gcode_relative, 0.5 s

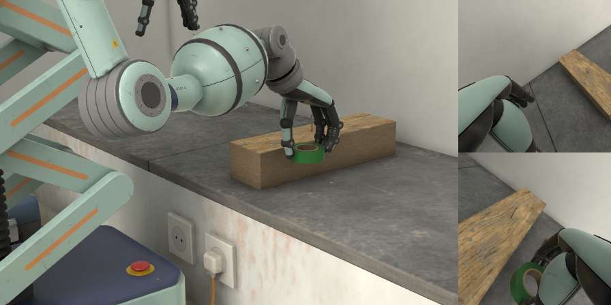R 544 -191 80, 1 0 -100, 100 2 1, 55, tips 15 11 125, 21 81 125, 4 81 126, -12 76 122. L 445 83 274, 0 0 -100, -100 0 0, 96, tips 15 12 123, 21 -106 124, 4 -106 125, -13 -107 122. Camera -317 -1141 459, 57 77 -29, 80 -60 -3

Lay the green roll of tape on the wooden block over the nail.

T1 G91 G1 X55.9 Y43.6 Z65.6 A0.0 B0.0 C0.0 S40.0
